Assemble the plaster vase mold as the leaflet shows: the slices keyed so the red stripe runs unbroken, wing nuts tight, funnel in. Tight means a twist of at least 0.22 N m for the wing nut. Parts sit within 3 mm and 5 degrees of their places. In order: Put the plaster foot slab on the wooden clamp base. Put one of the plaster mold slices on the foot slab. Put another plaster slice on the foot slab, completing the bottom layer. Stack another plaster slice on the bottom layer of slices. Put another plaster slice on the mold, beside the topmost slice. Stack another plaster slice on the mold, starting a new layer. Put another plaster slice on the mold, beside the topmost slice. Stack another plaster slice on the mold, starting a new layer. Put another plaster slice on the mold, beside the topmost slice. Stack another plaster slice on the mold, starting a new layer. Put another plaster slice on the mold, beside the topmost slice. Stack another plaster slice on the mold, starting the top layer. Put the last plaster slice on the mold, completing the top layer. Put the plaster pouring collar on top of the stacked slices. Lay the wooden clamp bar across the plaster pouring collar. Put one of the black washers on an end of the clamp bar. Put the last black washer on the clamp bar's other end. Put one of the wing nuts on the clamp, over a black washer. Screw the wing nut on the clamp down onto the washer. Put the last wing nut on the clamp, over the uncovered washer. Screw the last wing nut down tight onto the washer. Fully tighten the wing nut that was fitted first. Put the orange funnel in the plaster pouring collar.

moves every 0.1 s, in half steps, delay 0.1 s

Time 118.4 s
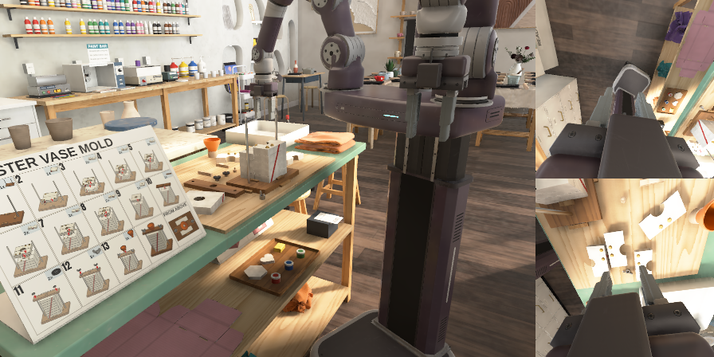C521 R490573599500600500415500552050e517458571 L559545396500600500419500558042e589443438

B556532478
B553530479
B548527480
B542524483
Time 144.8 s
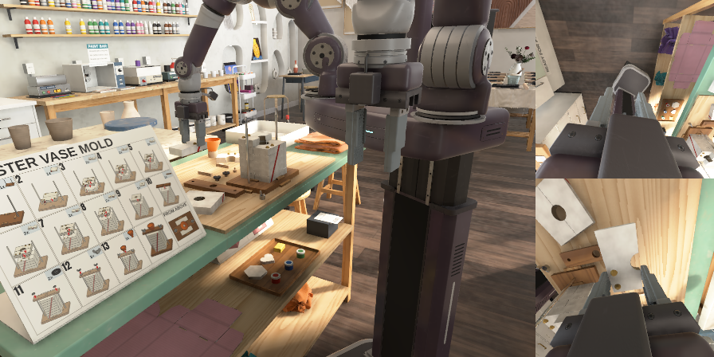C521 R440577540497600501416496555056e483465524 L531545366500600500424500565042e565443405

R609450534502498502500
R611452534502498502500
R613458530504500502500
R618466524
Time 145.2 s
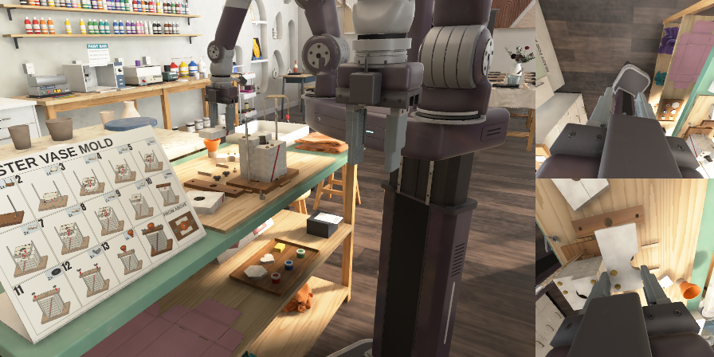C521 R463567548493600503416493554056e501453525 L531545366500600500424500565042e565443405

R620474514504500500500
R620484504504500502500
R616496484504498502500e560472483 Le500502500
R605506468504498502500e544476487 Le500504500
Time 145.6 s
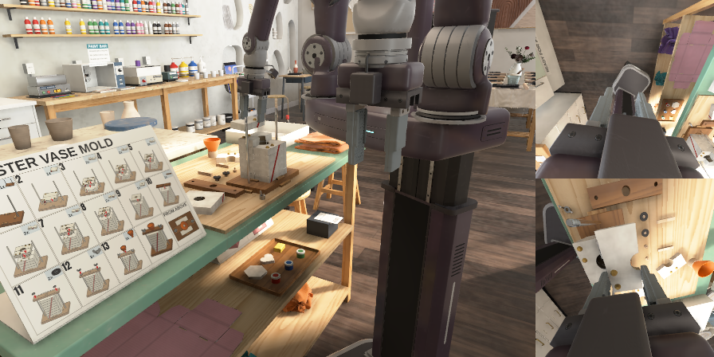C521 R488564549490599505416489553056e517446522 L531545366500600500424500565042e565443405

R579516467e530492491
R552524475502500500500e520510492 Le500498500
R528518487e510512496
Re504504500
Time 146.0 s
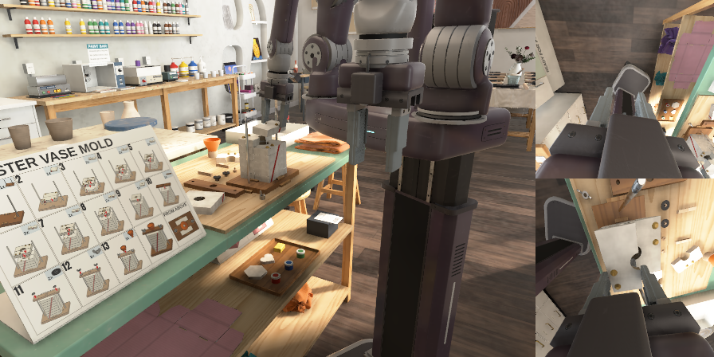C521 R500568544489599507416487553056e522446520 L531545366500600500424500565042e565443405

R502500498500500500500
hold
hold
hold
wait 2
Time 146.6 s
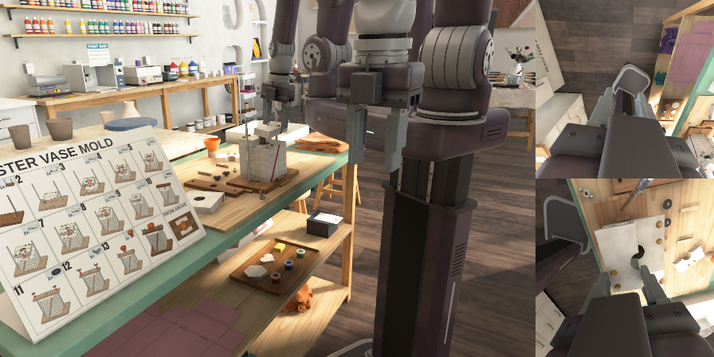C521 R500568544489599507416487553056e522446520 L531545366500600500424500565042e565443405

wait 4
R498514500498498500500e486510518
R496528500496498498500e478522528 Le500498500
R496532502e484526520 Le500496500
R496526502
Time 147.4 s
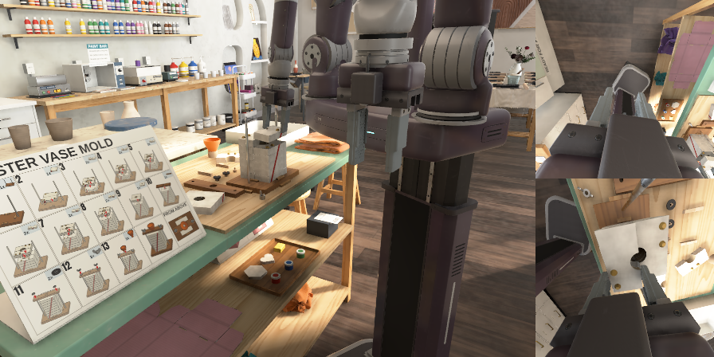C521 R499573544490599506415489552056e519450524 L531545366500600500424500565042e565443405

R498520500
R500514500
R502506500
hold
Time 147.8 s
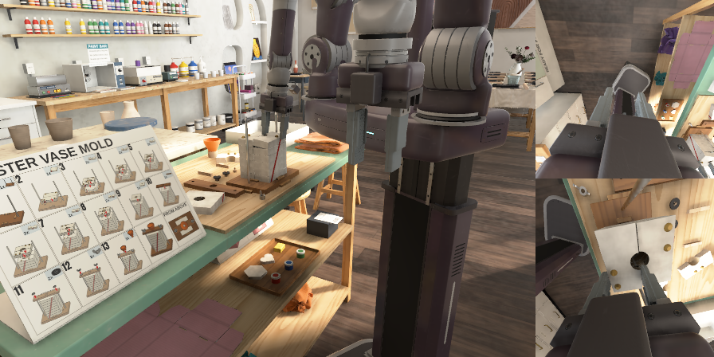C521 R499577544490599506415489552056e518453525 L531545366500600500424500565042e565443405

hold
R500500500500500500514
R500500500500500500507
hold
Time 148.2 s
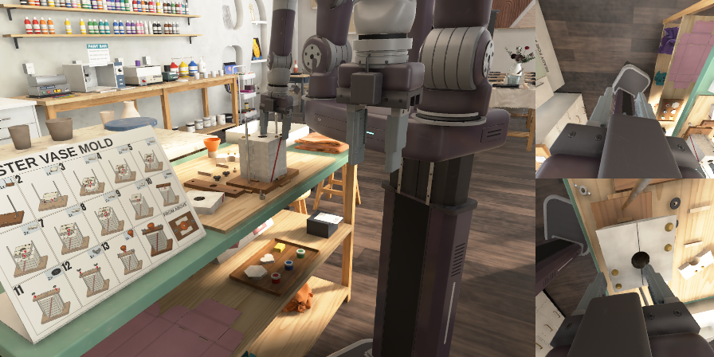C521 R499577544490599506415489552068e518454525 L531545366500600500424500565042e565443405

hold
hold
R500482500
R500460502500502500500
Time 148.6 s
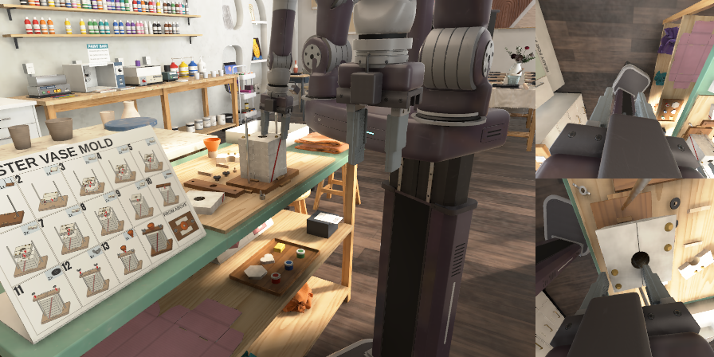C521 R499576544490599506415489552063e518452525 L531545366500600500424500565042e565443405

R488452520498510498500
R471462547494522496505e475468536
R453482577492534496500e469496545
R440496599494542496500e461518557 Le502502502
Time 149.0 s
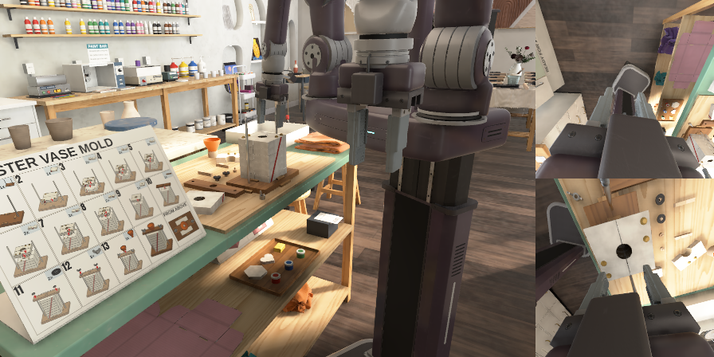C521 R493568553493600504424492565068e514446531 L531545366500600501424500565042e564442404

R436510605494546496497
R438520607494548496500
R442536603496550496500
R446556597498550496500
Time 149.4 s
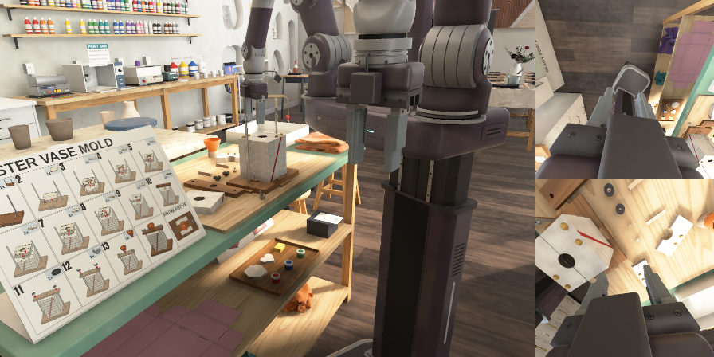C521 R480572576498600500451499587065e504456546 L531545366500600500424500565042e565443405

R448572589500548498500
R453582583500548498500
R457588577500546500500
R461590569502542500500
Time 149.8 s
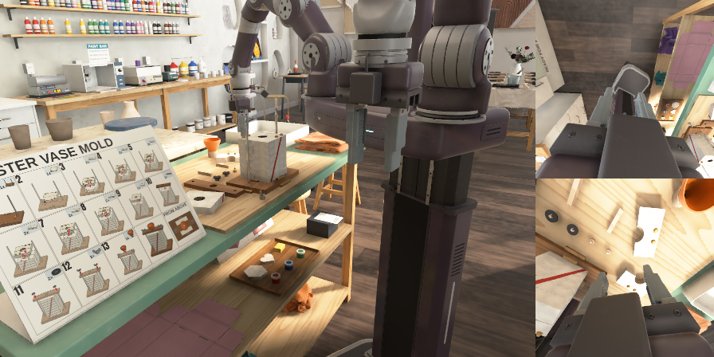C521 R469589594501600499484501599065e494477560 L531545366500600500424500565042e565443405

R471582553504534502500
R479568534504522502500
R490542516502510502500
hold
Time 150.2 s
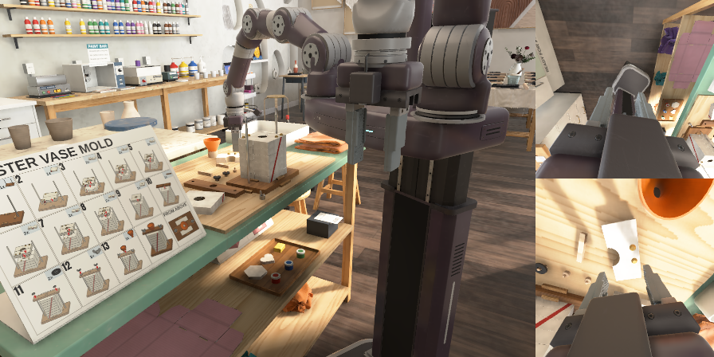C521 R464604602501600499502501600065e490493566 L531545366500600500424500565042e565443405

hold
hold
hold
hold
hold
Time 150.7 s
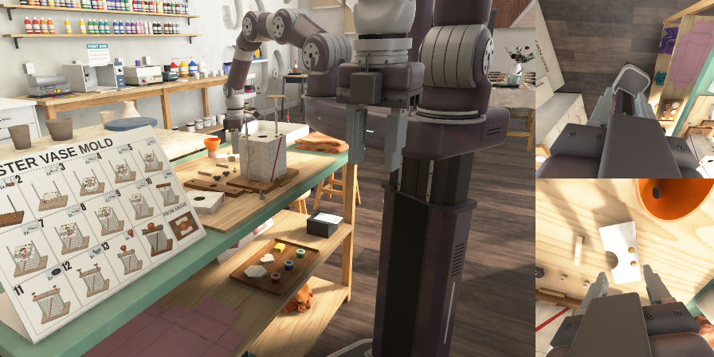C521 R464604602500600500502500600065e490493566 L531545366500600500424500565042e565443405

hold
hold
hold
hold
R502498498
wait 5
R504516500
R506534502502500502500
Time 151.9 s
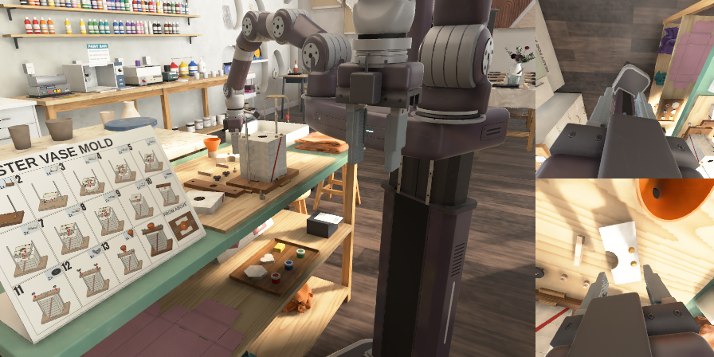C521 R464605602500600500502500600065e490495566 L531545366500600500424500565042e565443405

R506538502
R502528498
R502514498
R502502498
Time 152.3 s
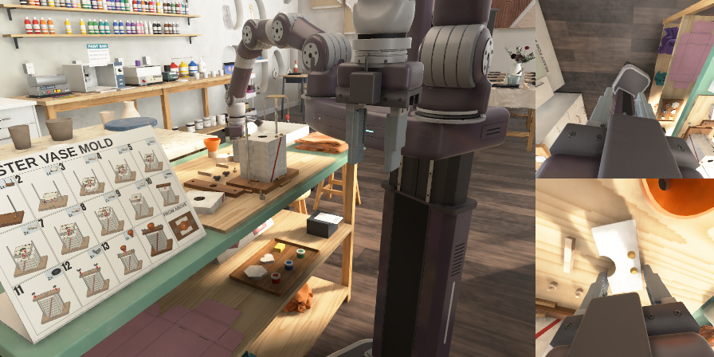C521 R465612603499600500502500600065e490500568 L531545366500600500424500565042e565443405

hold
hold
R500498498500500500484
hold
hold
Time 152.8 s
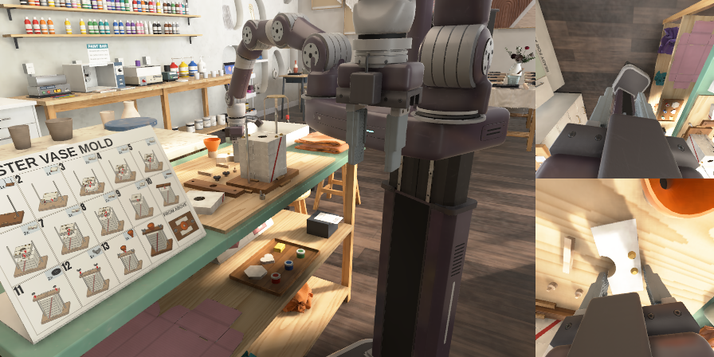C521 R465612602499600500502500600065e490500568 L531545366500600500424500565042e565443405

hold
hold
hold
R502496500
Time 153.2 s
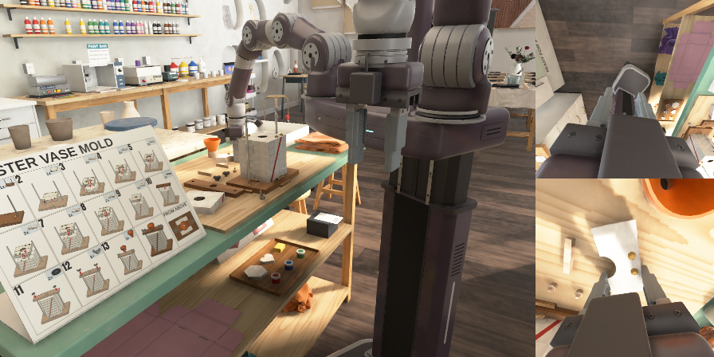C521 R465612602499600500502500600055e490500567 L531545366500600500424500565042e565443405

R502490500500500500492
R502480500
R500462498
R502452498
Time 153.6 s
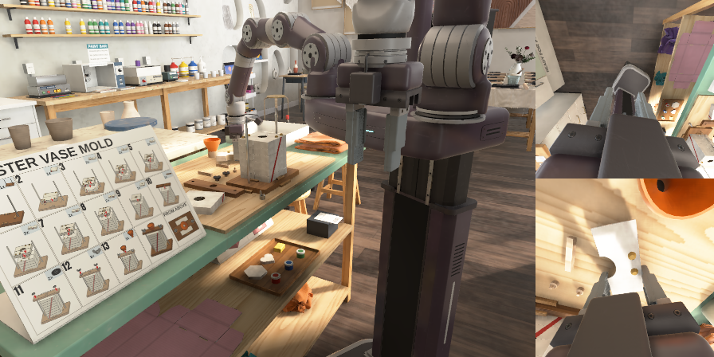C521 R465608603499600500502500600056e490496567 L531545366500600500424500565042e565443405

R502464498
hold
hold
R500498500
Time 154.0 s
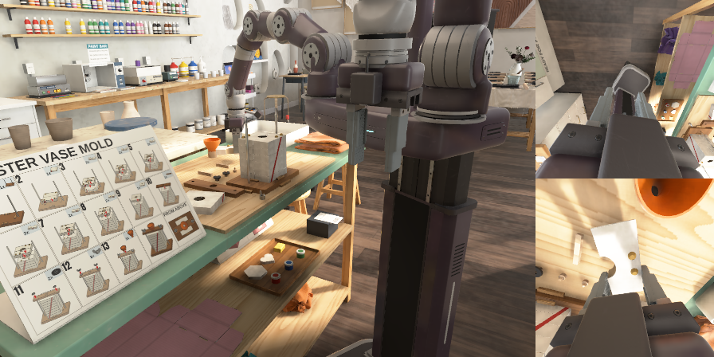C521 R465604603499600500502500600056e491493566 L531545366500600500424500565042e565443405

hold
hold
R506476488500496500500
R510454478500488500500
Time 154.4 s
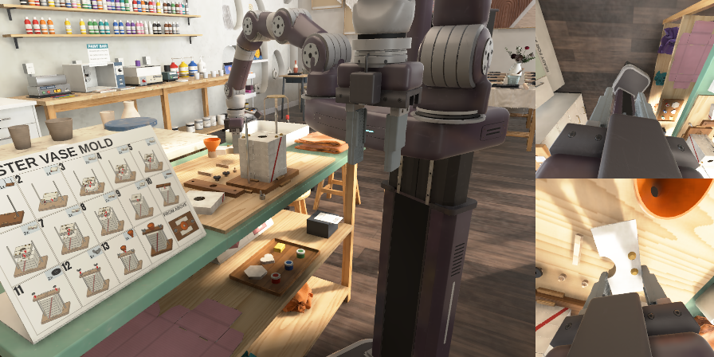C521 R465603602499600500501500600056e491491566 L531545366500600500424500565042e565443405

R517434460500476500500
R525422442500464500500
R531418431500456500500
R533418425498452500500
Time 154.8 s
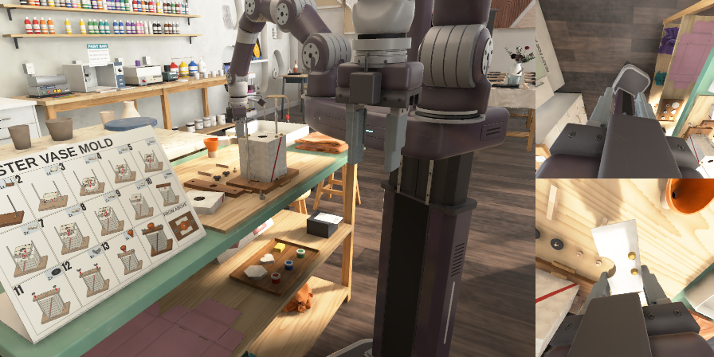C521 R470588591499600501477498597056e495474558 L531545366500600500424500565042e565443405

R535420419498450498500
R537424417498448498500
R542432413498448498500
R544444409498448498500
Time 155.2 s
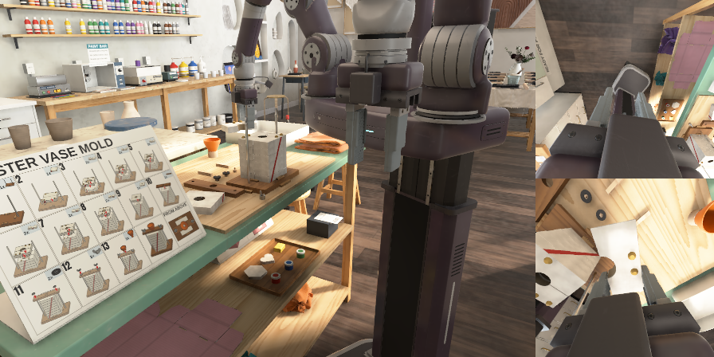C521 R477572574499600501442499582056e502456544 L531545366500600500424500565042e565443405

R546460405498448500500
R546478409498452500500
R539500427498464498500
R527514450496476498500
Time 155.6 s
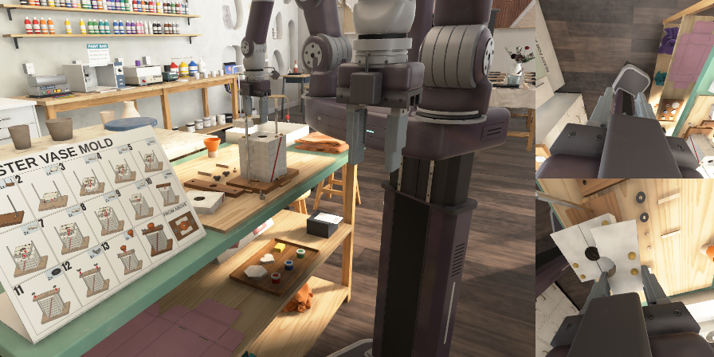C521 R487567556499600501419499558056e509448533 L531545366500600500424500565042e565443405

R512514476496486500500
hold
R502498498500500500500
hold
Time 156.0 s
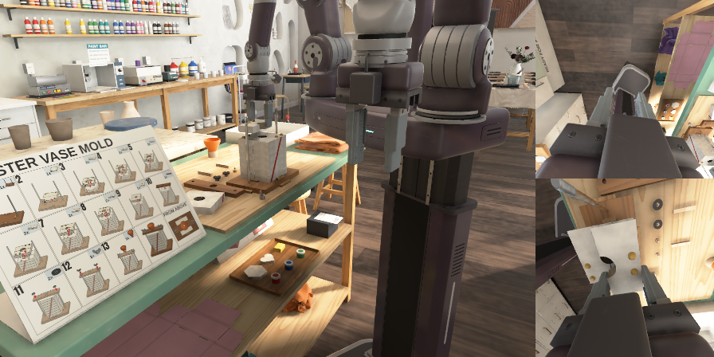C521 R488570553500600500415500553056e508449533 L531545366500600500424500565042e565443405

hold
R502498500
hold
hold
hold
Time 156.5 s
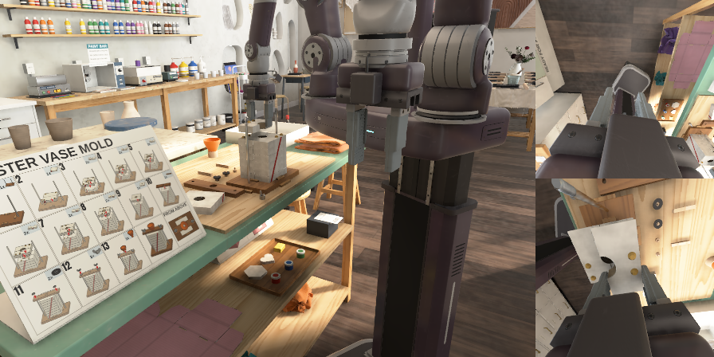C521 R488569553500600500415500553056e508449533 L531545366500600500424500565042e565443405

hold
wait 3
R500508498
R498516496
R498518496
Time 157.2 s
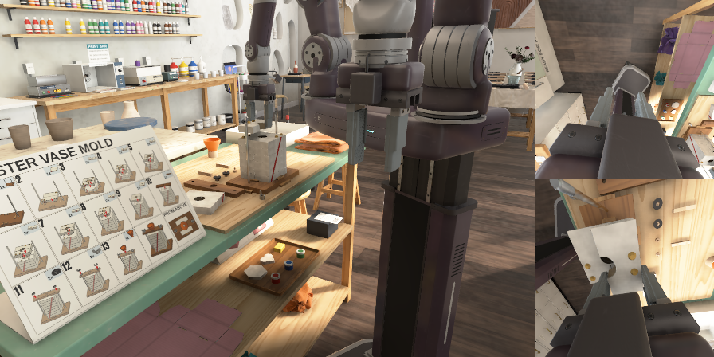C521 R488571553500600500415500553056e507450534 L531545366500600500424500565042e565443405

R500514498500498502500
R500512498
R502510498
hold
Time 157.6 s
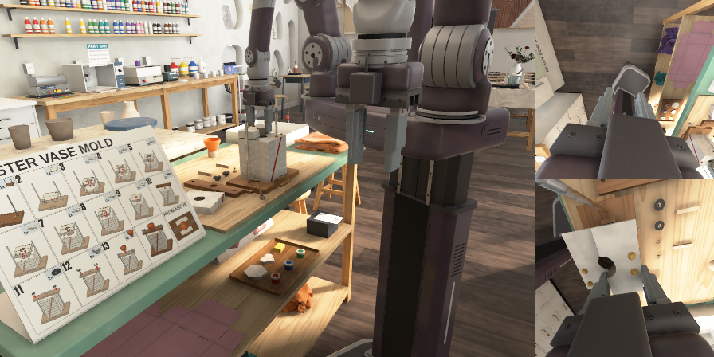C521 R488574552499600500415499553056e505452535 L531545366500600500424500565042e565443405

Re492500506 Le500502500
hold
hold
R500502498500500500514
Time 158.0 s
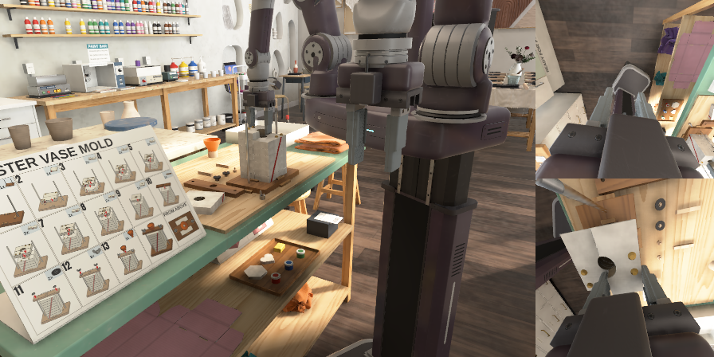C521 R488575553499600500415499553056e504452536 L531545366500600500424500565042e565443405

R500502498500500500507
hold
R500498500
R502494500
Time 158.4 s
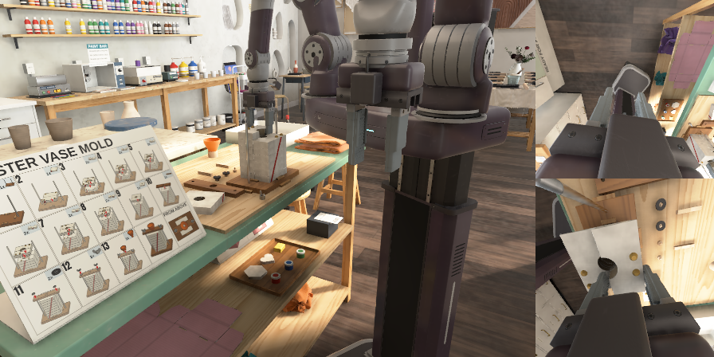C521 R488575552499600500415500553063e504452536 L531545366500600500424500565042e565443405

R502474500
R504454498
R518450492
R536458487500500500505
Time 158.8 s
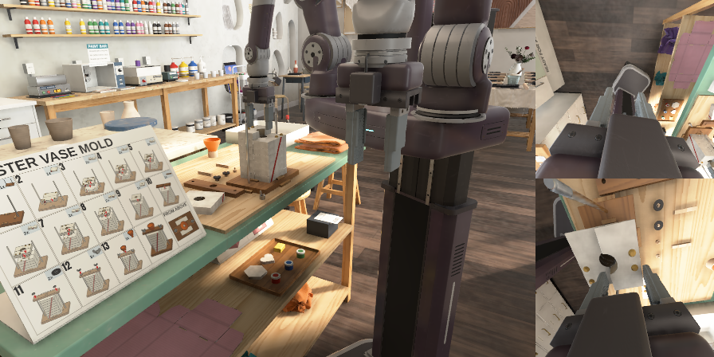C521 R488569552499600500415499553063e509447531 L531545366500600500424500565042e565443405

R568476477500498500500
R594494476e556486477
R604508490500498498497e556500487 Le502502502
R598518512e548512507 Le500498500
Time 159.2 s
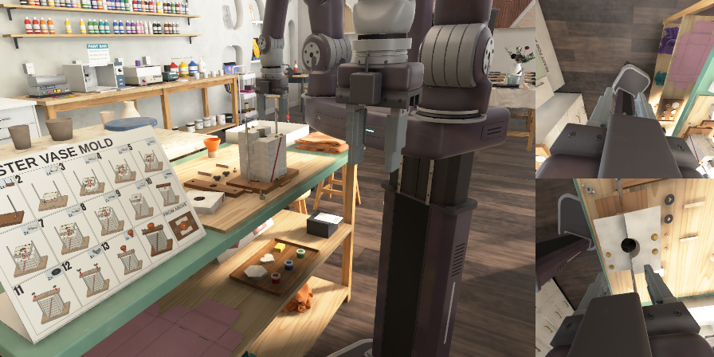C521 R504565548498600500414499552066e521443527 L531546366500600500424500565042e565443405

R575524547498502498500
R549530583500504496500
R516540604500504496500
R490548612
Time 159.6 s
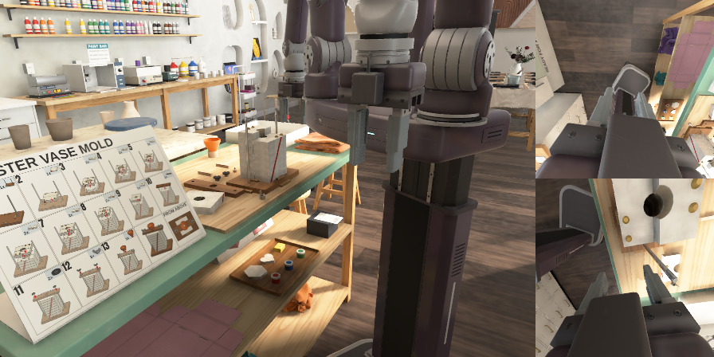C521 R517571561499600499415499553065e525450540 L531545366500600501424500565042e565443405

R472556610502502498500
R462562603
R458566597
R456570593
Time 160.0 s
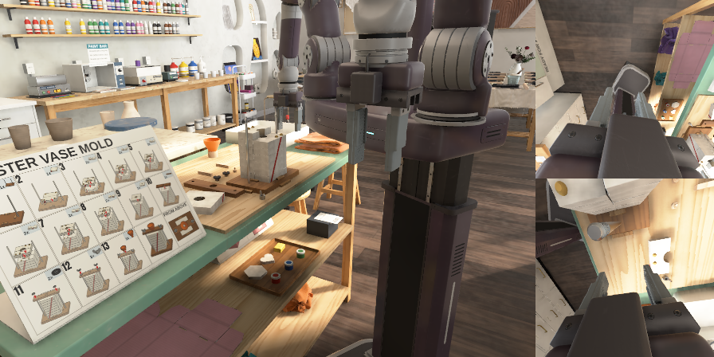C521 R511583583500600499416501554065e518464558 L531545366500600500424500565042e565443405

R456574589504502500500
R459574579
R469566559
R479554538
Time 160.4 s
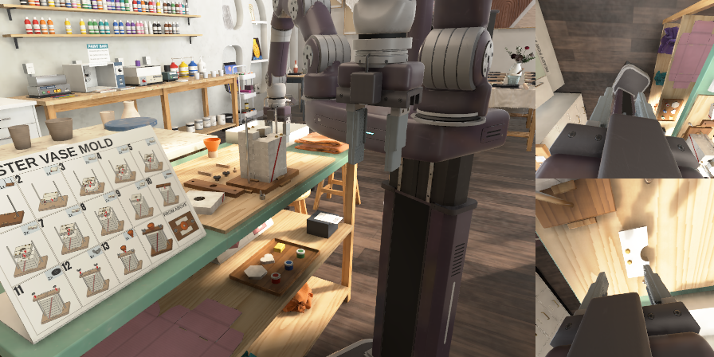C521 R502598601501600499416501555065e512482570 L531545366500600500424500565042e565443405

R490530518
hold
hold
hold
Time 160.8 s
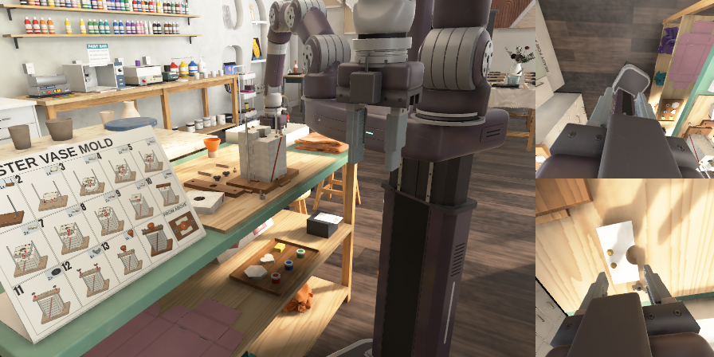C521 R500604605500600500416500555065e511486572 L531545366500600500424500565042e565443405

R500500498
hold
R500500498
R500500498
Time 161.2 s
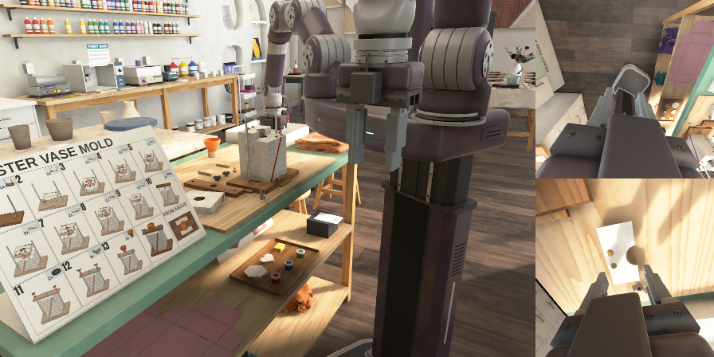C521 R500604605500600500416500555065e511487572 L531545366500600500424500565042e565443405

R500500498
hold
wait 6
R502496498
hold
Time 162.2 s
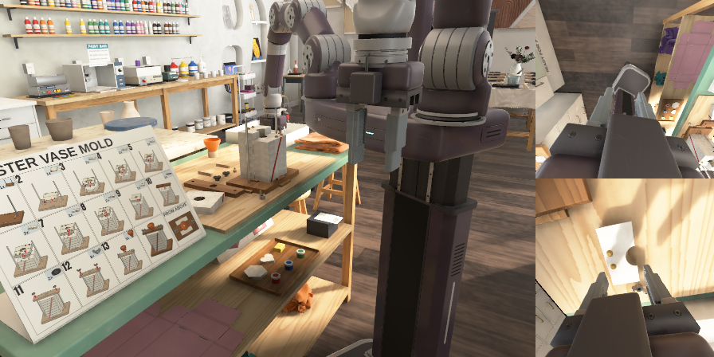C521 R500605605500600500416500555065e511487572 L531545366500600500424500565042e565443405

hold
hold
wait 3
R502510498
R506522498500498502500
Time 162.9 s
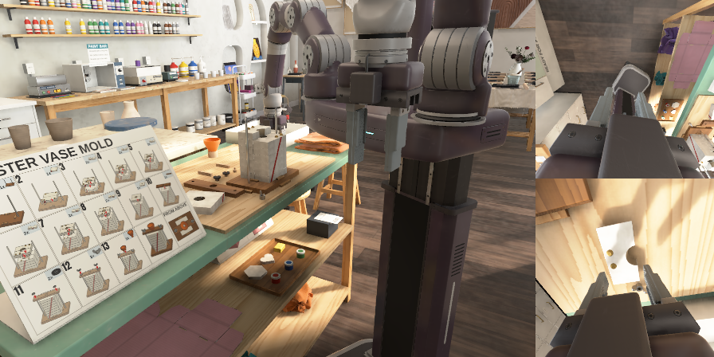C521 R500605605500600500416500555065e511487572 L531545366500600500424500565042e565443405

R504524498
R502518500500500500500
hold
hold
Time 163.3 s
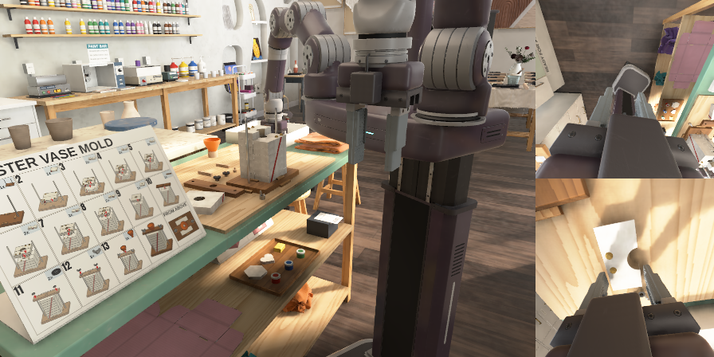C521 R500610605500600500416500554065e511491573 L531545366500600500424500565042e565443405

R500498496
hold
R502498498500500500484
hold
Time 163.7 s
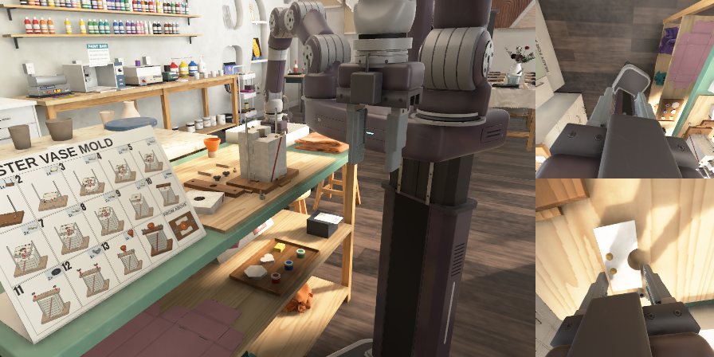C521 R500610605500600500416500554056e511491573 L531545366500600500424500565042e565443405

hold
R500498498
R500494498500500500492
R500486498
R500472498
R500454498
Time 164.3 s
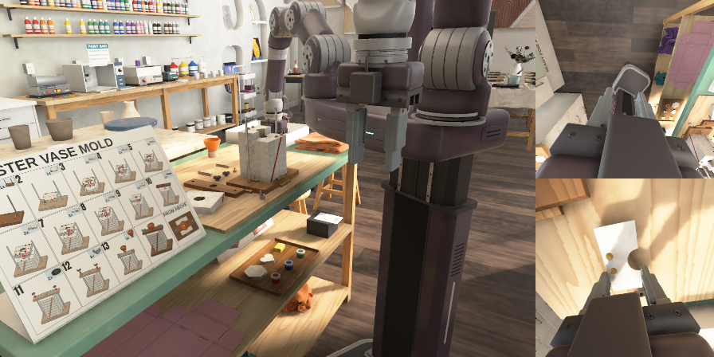C521 R500608605500600500416500554056e512489572 L531545366500600500424500565042e565443405

R502456498
R502476498
hold
hold
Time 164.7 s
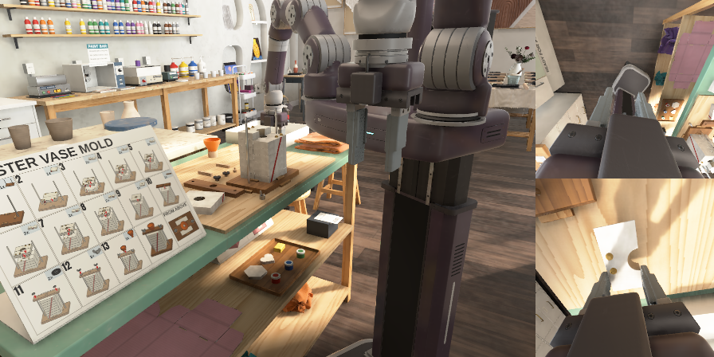C521 R501601605500600500416500554056e512484571 L531545366500600500424500565042e565443405

hold
hold
R494472490
R486446480
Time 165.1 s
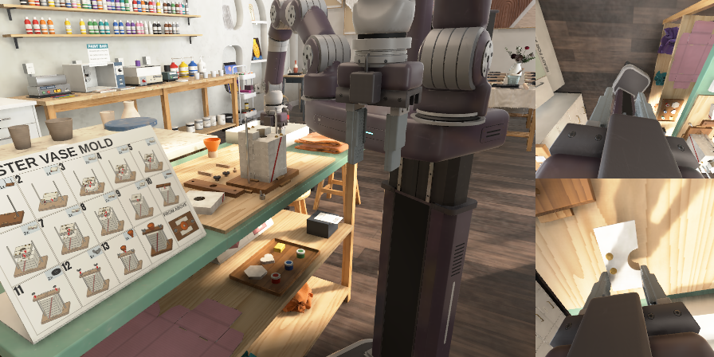C521 R500601605500600500416500554056e512483570 L531545366500600500424500565042e565443405

R475424462500504500500
R463410447
R455404437500506500500
R453404429498506502500
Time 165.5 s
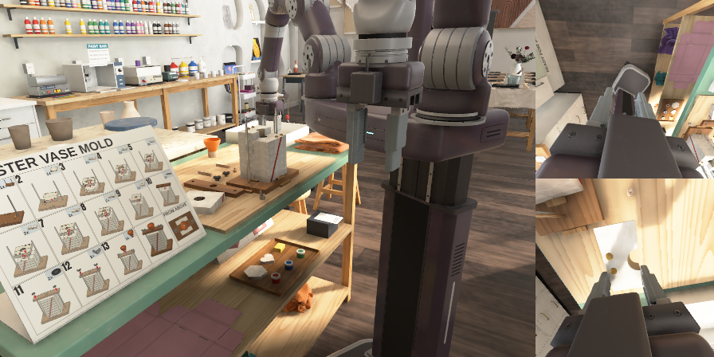C521 R494585596500600501417499556056e509467558 L531545366500600500424500565042e565443405

R453408423498504504500
R457412419500504504500
R474422408500502504500
R490436394500500506500
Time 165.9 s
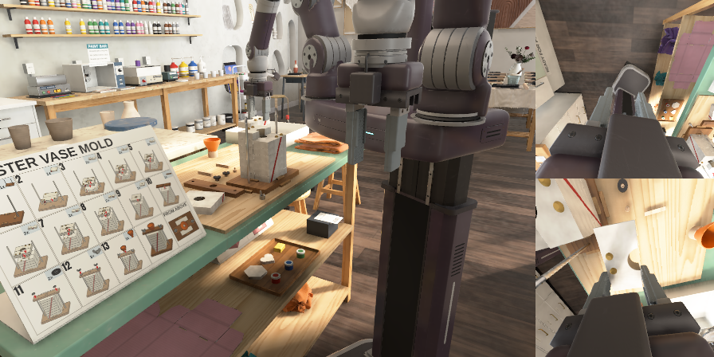C521 R485566580498600503419497559056e510452540 L531545366500600500424500565042e565443405

R514456386502496506500
R536474385502494506500
R560492395500492504500
R574506411500492504500
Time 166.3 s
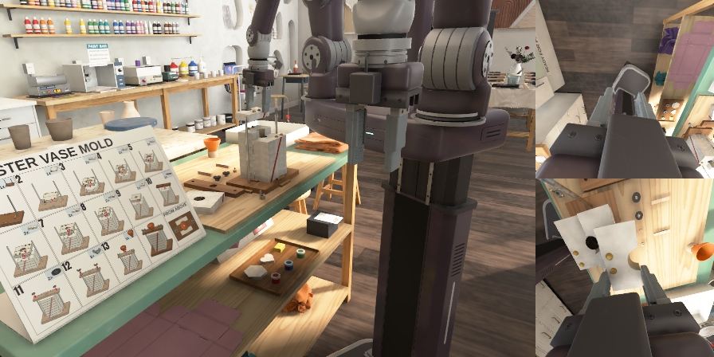C521 R489558556493600505418491556056e520443522 L531545366500600500424500565042e565443405

R565518437500494504500
R547524461502496502500
R524518480
R508506494500498500500
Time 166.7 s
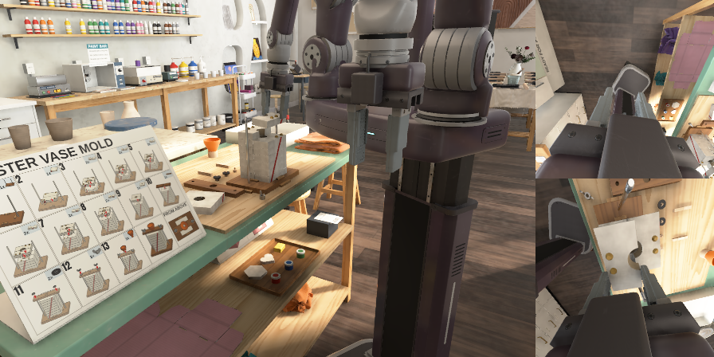C521 R501562545490599506416488553056e525443517 L531545366500600500424500565042e565443405

hold
hold
hold
hold
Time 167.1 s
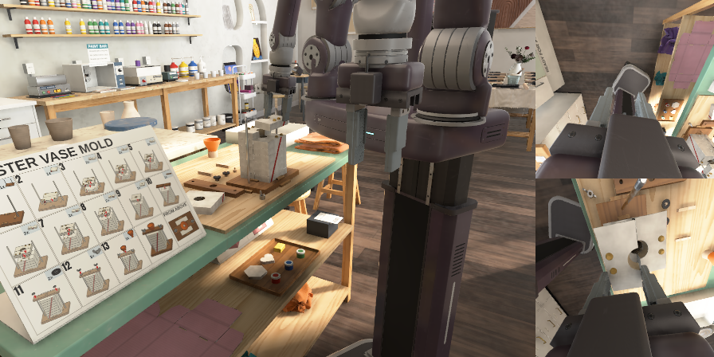C521 R501563544490599506416488552056e525443517 L531545366500600500424500565042e565443405

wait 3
R500500500
hold
R500498500
hold
R500498500
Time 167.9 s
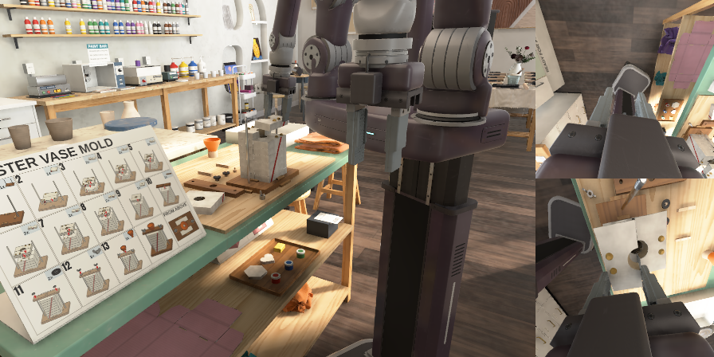C521 R501563545490599506416488552056e525443518 L531545366500600500424500565042e565443405

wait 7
R498514500
R494528500500500502500
R492530500
R496526502
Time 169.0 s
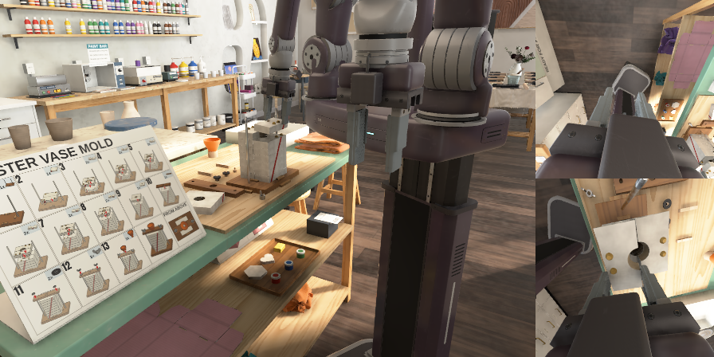C521 R500567545490599506416488552056e522446521 L531545366500600500424500565042e565443405

R498520500
R500514500
R500506500
hold
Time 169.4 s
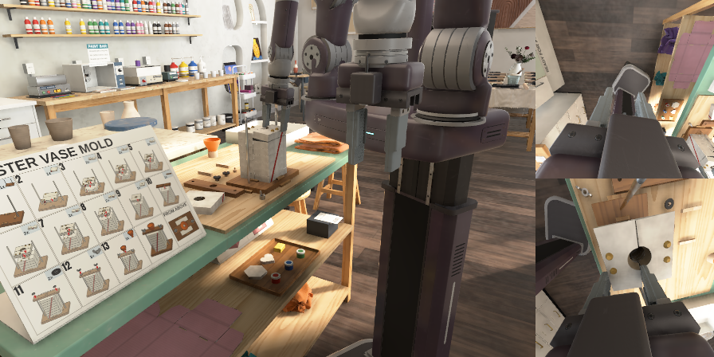C521 R500571545489599506416488552056e521449523 L531545366500600500424500565042e565443405

hold
R500500500500500500514
R500500500500500500507
hold
